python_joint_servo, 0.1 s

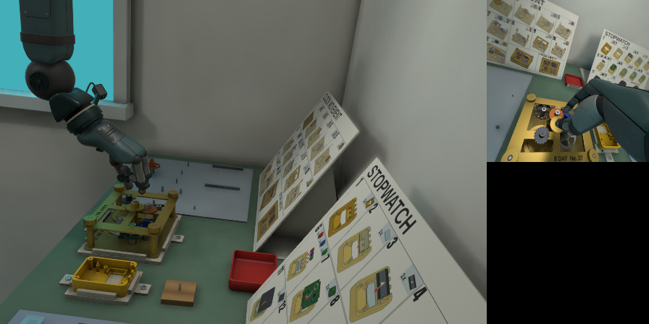R joints 34 52 128 -41 30, 463 -234 907, 27 18 -95, 54 -84 0, 7, tips 15 31 124, 15 62 125, 6 44 74. Torso joints 792. Base. Camera 258 -950 1230, 49 80 -33, 87 -49 10
arm.servo_j([0.591, 0.913, 2.229, -0.715, 0.517])
arm.gripper.move(0.007)
arm.move_thumb(0.015, 0.031, 0.124)
arm.move_index(0.015, 0.062, 0.125)
arm.move_middle(0.006, 0.044, 0.074)
torso.move(0.792)
base.move(0.000, 0.000, 0.000)

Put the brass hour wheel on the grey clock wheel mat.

arm.servo_j([0.593, 0.969, 2.197, -0.739, 0.516])
arm.move_index(0.016, 0.062, 0.125)
